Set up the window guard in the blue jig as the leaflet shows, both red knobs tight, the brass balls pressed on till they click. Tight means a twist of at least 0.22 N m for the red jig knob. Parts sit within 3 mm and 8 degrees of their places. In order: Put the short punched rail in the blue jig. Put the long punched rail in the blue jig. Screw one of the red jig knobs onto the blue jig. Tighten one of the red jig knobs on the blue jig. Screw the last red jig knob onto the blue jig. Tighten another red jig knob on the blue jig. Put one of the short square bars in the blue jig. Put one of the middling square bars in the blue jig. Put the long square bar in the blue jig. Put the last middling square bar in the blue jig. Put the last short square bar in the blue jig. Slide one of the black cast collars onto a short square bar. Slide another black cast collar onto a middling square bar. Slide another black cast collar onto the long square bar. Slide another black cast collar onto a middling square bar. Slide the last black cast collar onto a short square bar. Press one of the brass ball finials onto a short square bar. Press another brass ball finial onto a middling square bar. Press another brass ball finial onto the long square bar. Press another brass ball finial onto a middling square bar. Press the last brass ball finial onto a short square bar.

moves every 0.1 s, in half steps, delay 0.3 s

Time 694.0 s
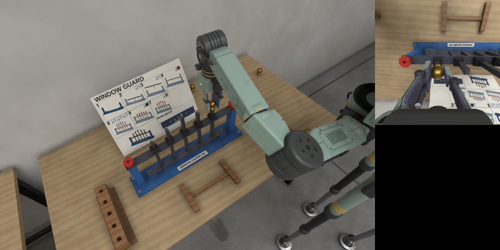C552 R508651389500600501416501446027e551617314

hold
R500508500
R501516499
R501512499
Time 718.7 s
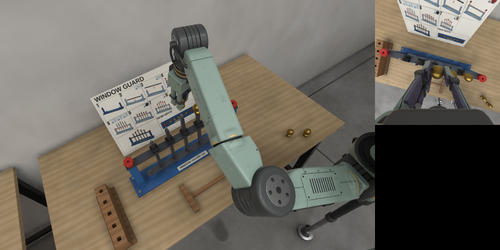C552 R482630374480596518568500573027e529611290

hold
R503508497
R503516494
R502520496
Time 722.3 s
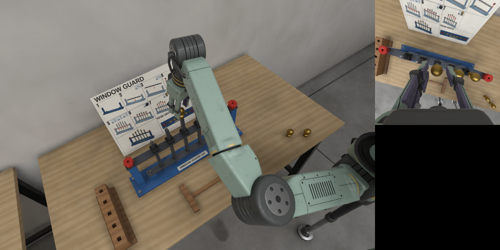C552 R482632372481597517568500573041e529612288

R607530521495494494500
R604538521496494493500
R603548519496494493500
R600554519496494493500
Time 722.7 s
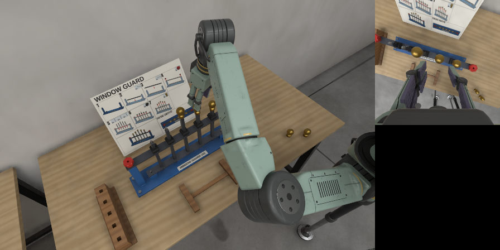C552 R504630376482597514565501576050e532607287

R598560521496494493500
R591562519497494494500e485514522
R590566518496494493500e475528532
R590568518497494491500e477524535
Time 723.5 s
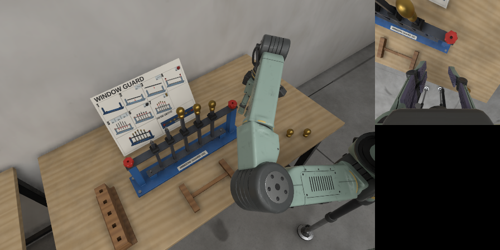C552 R544653384489599507557500582050e528610294

R587568517496494493500e485522572
R587568517497494494500e481538583
R590570518499494493500e490530586
R589568516499494493500e501514584
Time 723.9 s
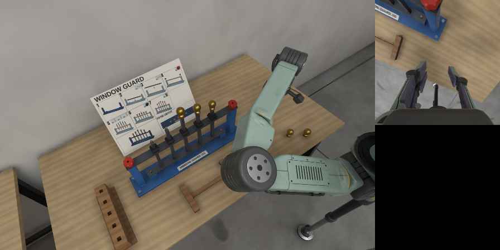C552 R565670388493600504553501585050e523616310

R586568516497494494500
R579566517497494494500
R558558512
R537548507500498494500
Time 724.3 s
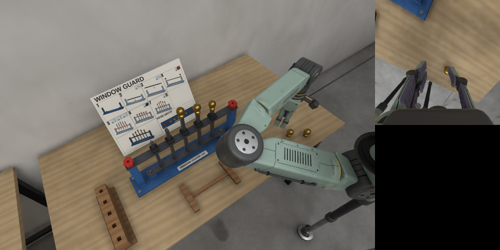C552 R585685391497600501549500587050e522620330

R514526503
R504510502
hold
R500500500500500500500
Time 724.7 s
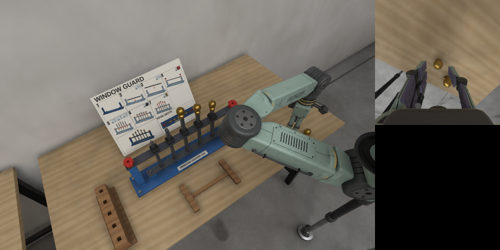C552 R595696394499600500547501588050e524622340

R500504500
R499530499
R499556499
R499556499
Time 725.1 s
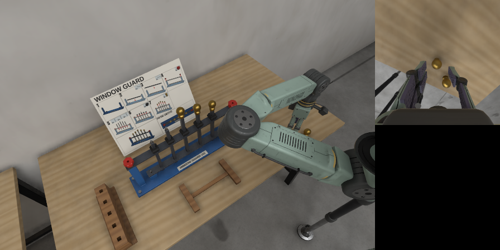C552 R596698394500600500546500589050e524623341

R499540499
R500520500
R500506500
hold
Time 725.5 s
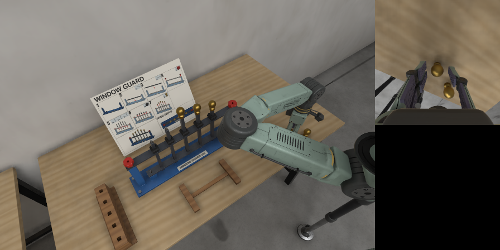C552 R595708393500600500546500589050e523627342

R500500500500500500460
R500500500500500500460
R500500500500500500460
R500500500500500500460
R500498500500500500461
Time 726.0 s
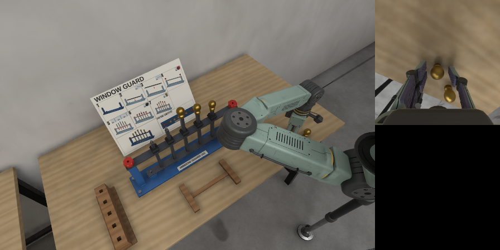C552 R596709393500600500546500589050e523629343

hold
hold
R500500500
hold
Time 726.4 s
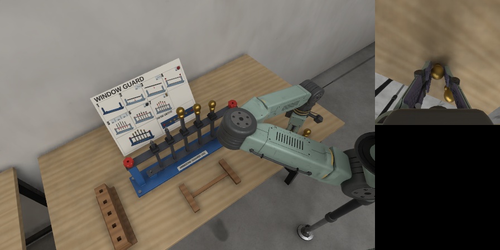C552 R596709393500600500546500589027e523629343

hold
hold
R496472498
R485444495
R459434486
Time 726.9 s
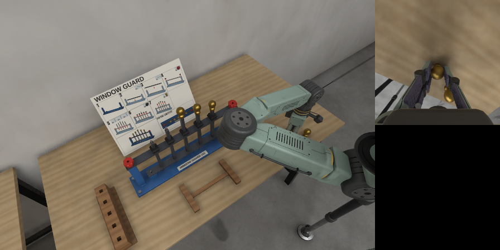C552 R596709393500600500546500589026e523629343

R434440476
R418446470
R409452467
R408456468
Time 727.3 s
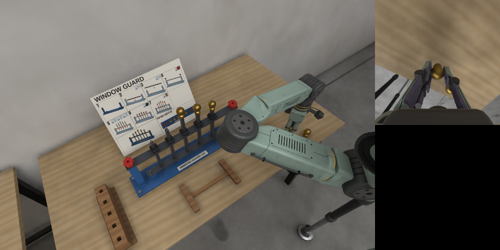C552 R590698391500600500546500589026e521623330

R408456468
R408456468
R408456468
R408454468
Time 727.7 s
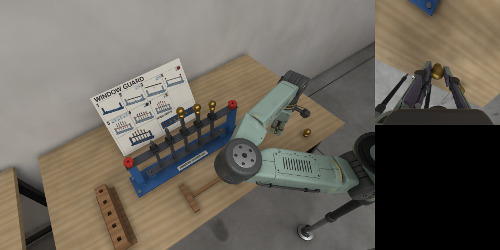C552 R573689385501600500546499589026e520623311

R409456467
R408456468
R406456467
R411456468
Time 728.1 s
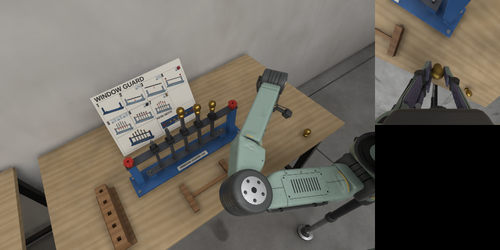C552 R551678377501600500547499589026e523625290

R409454470e515490469
R409456470e524464473
R408454468e523460478
R408454468e515476486
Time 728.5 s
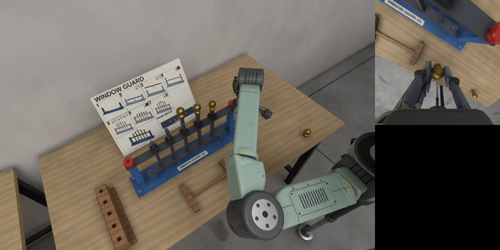C552 R531668370501600500546499589026e526625281

R409456470
R409456470
R411454471
R408452474
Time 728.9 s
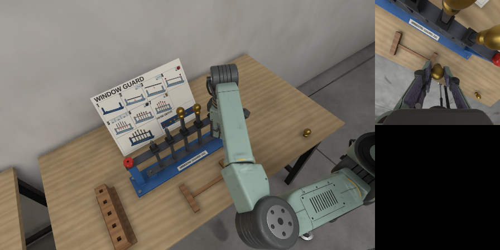C552 R513660364501600500547499589026e530620278

R406452481
R408452489
R408448501
R417450520
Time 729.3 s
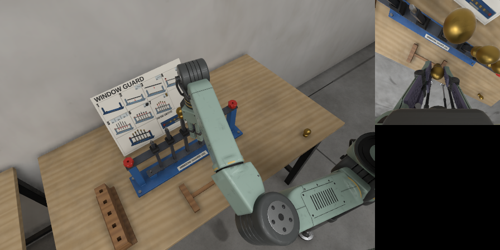C552 R493650358501600500547499589026e529618280

R426454538
R452484539
R476512530
R491518517
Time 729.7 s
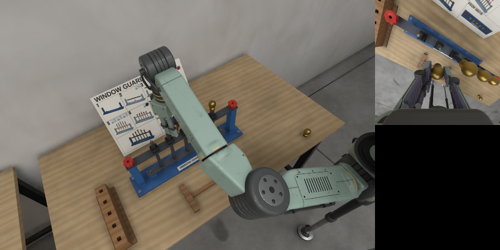C552 R474639357502600500546499589026e526614293

hold
hold
R500500500
R500502500
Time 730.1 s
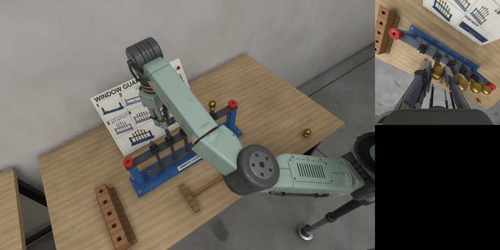C552 R467639363500600500547500589026e525613303

R501508499
R503516497
R502520496
R501520499
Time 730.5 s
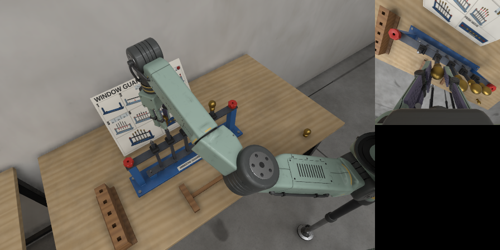C552 R467639363500600500546500589026e525613303

R500522500
R500524500
R500516500
hold
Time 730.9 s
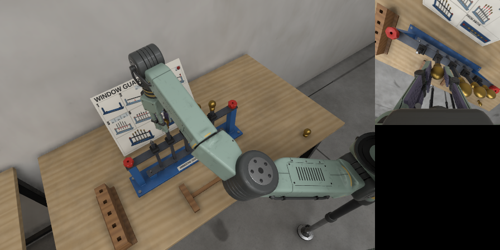C552 R468643363500600500546500589026e524616300

R500508500500500500500
hold
hold
R500494500
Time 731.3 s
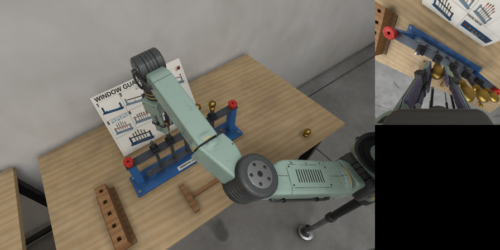C552 R468645363500600500546500589026e524616300

R500482500
R500480500
hold
hold
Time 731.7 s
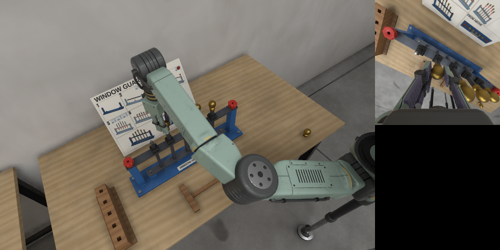C552 R468645363500600500546500589026e524616300

R500496500
hold
R500498500
R500506500
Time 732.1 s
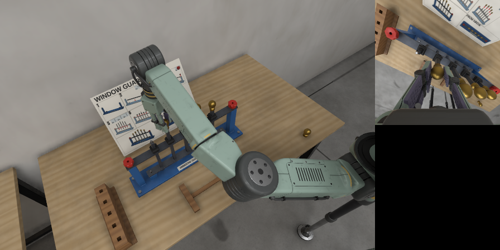C552 R468643363500600500546500589026e524615301

R499514501
R499510501
hold
hold
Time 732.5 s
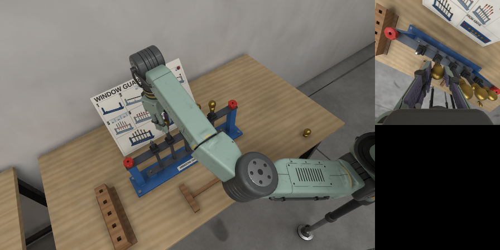C552 R467644363500600500546500589026e524616300

R501500501500500500515
R501500501500500500514
hold
hold
hold
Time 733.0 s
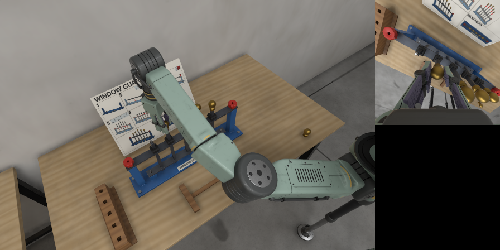C552 R467645363500600500546500589027e524616300

hold
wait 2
R500468497
R505442493500500500509
R525456468500496500500
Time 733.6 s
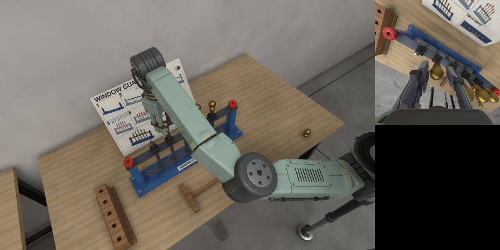C552 R467645363500600500546500589041e524616300

R545492439500494500500
R564520427500492500500
R576538438500490500500
R589550455501490499500
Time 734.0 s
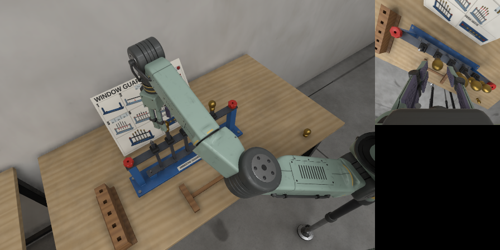C552 R471637359500600500545500589049e527613294

R596550474500490497500e533518421
R601546494500490497500
R604544510500490497500
R605544522500490497500
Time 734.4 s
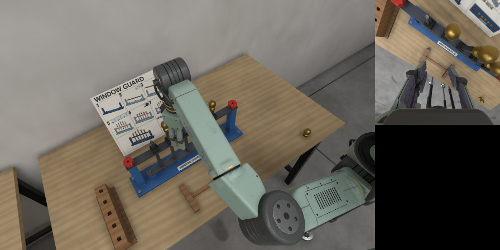C552 R486644348498600500539500592050e532616276

R602540531500490497500
R602540536500490497500
R602538542500490497500e498490507
R600538543500490497500e495484518
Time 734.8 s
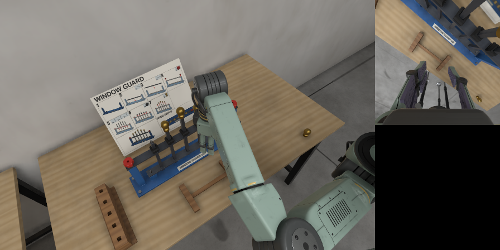C552 R507654349498600500532500595050e537618267

R602538545500490497500e489484526
R600536543501490499500e488484531
R603538544503490497500e474500543
R602538542503490497500e465512554
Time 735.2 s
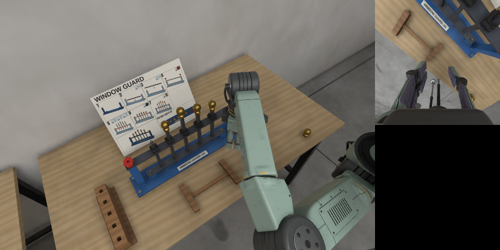C552 R529662357499600499525501597050e537616269

R599538542500492497500e458518569
R602538542500492497500e457520586
R600536543501490499500e460520598
R599536542501490499500e466514608
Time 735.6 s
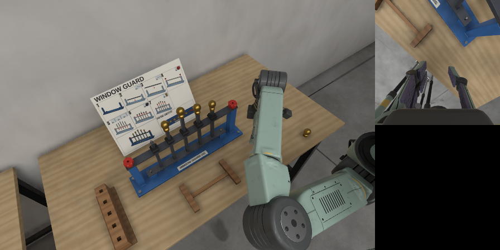C552 R553671367499600500517500599050e529616282

R599538542501490499500e479500615
R602538542501490499500e484510630
R602536542501490499500e496506634
R599536542500492497500e508512638
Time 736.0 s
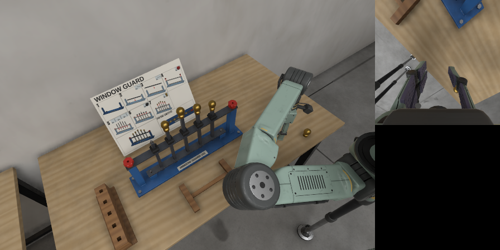C552 R574679376499600500510500600050e523617305

R599536542500492497500e516520641
R599538542501490499500e530514638
R592538540501490499500
R567538528501492499500
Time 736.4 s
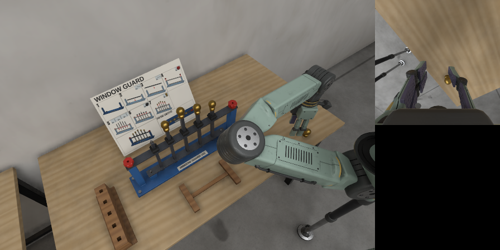C552 R595687385499600499503501600050e524619336

R540536517
R519524509501498499500
hold
hold
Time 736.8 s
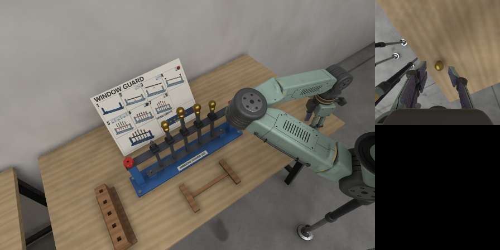C552 R612695392499600499496501600050e532620357

hold
R499532499
R499560499501500499500
R499560499
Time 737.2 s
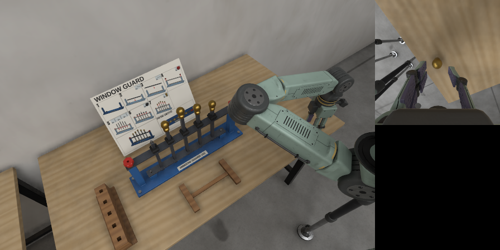C552 R614697393500600500496500600050e532621358

R500542500
R500520500
R500506500
hold
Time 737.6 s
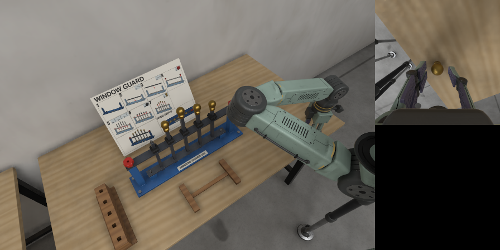C552 R614707393500600500496500600050e532625360

R500500500500500500460
R499500501500500500460
R500500500500500500460
R500500500500500500460
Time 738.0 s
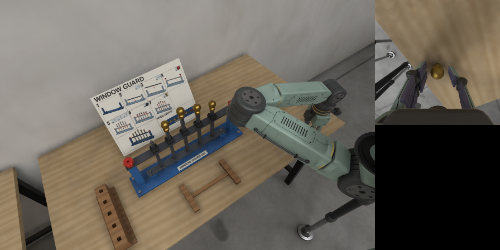C552 R614709393500600500496500600049e532626361

R500500500500500500462
hold
hold
hold
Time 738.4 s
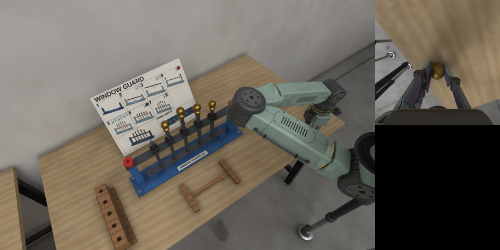C552 R614709393500600500496500600027e532626360

hold
hold
R493470498
R483444494500498500500
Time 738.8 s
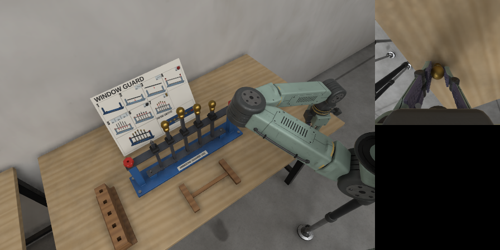C552 R614709393500600500496500600027e532626360

R455436484500486500500
R427444475500472500500
R406452470499464501500
R402458468499464501500
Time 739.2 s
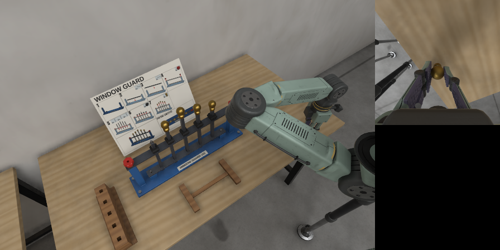C552 R609700391500600501492499600027e529621352

R402462468499464501500
R402462468499464501500
R404462467499464501500
R401462467500462500500
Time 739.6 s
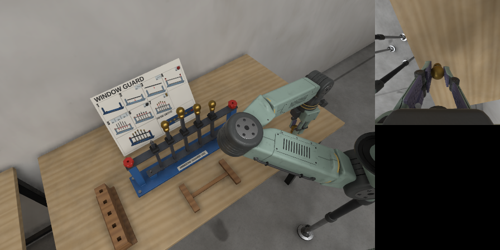C552 R591691385500600501469499595027e523619331

R402462468500464500500
R399462468499464501500
R402462468499464501500
R402462468499462501500
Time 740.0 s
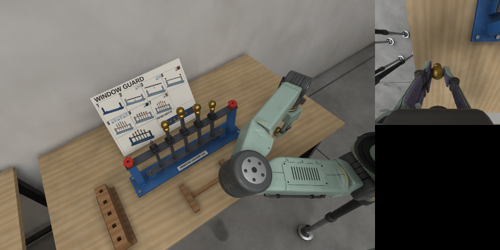C552 R568682377501600501441499581027e523619298

R402462468499464501500
R402462468499464501500
R404462469500464500500
R401460469500464500500
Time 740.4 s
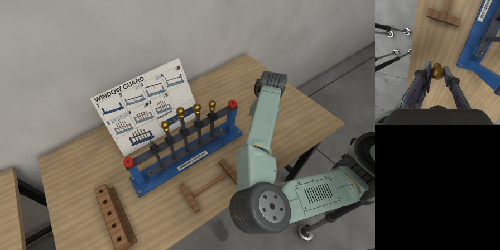C552 R546674370500600500422500562027e528619281

R405462468499464501500
R402462468499464501500
R399460468500464503500
R402462468500464503500
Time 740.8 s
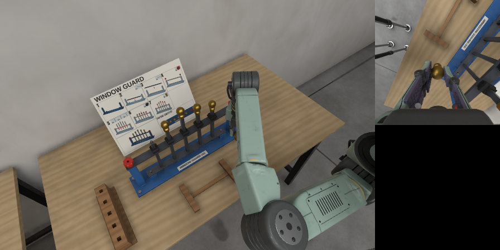C552 R528666364501600501409501542027e532618275

R402462468499462501500
R401460469499464501500
R401460469499464501500
R402462471500464503500
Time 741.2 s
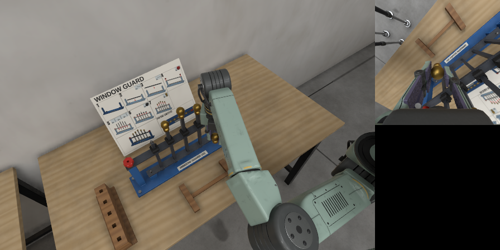C552 R504657356501600500401501512027e535614273

R399462474500464503500
R399464479499464501500
R399464488499464501500
R398466499500464503500
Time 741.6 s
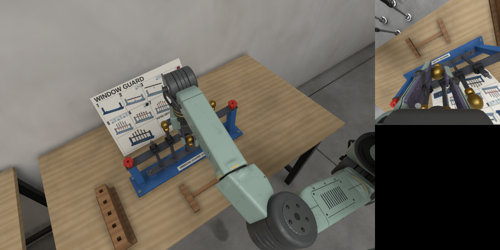C552 R485650350501600501401501489027e534612276

R403472522498464504500
R415486541498466504500
R445510540498474504500
R473530527498482504500
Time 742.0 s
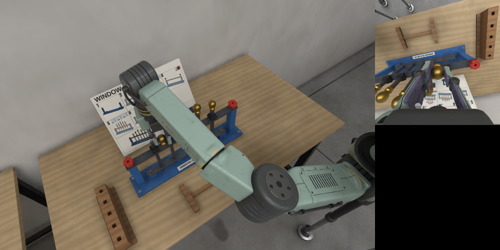C552 R461641349502600501409502459027e528610295

R491526514
R498510507500498500500
hold
R500498503
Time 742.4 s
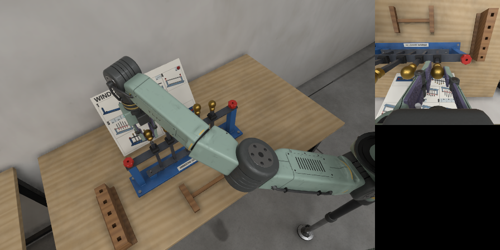C552 R454645354500600500415500447027e525612306

hold
hold
R503508497
R504516496
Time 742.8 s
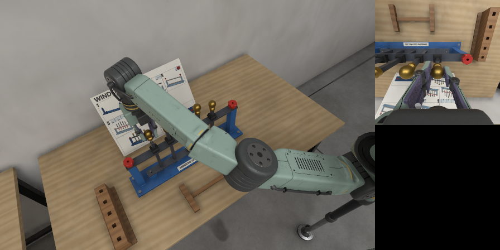C552 R453645355500600500415500447027e524612307

R502520496
R501520499500500500500
R500524500
R501524501
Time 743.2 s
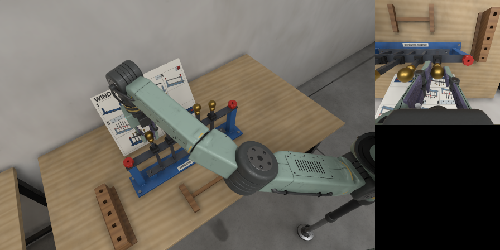C552 R454648354500600500415500447027e524613305

R501514501
hold
hold
R500498500
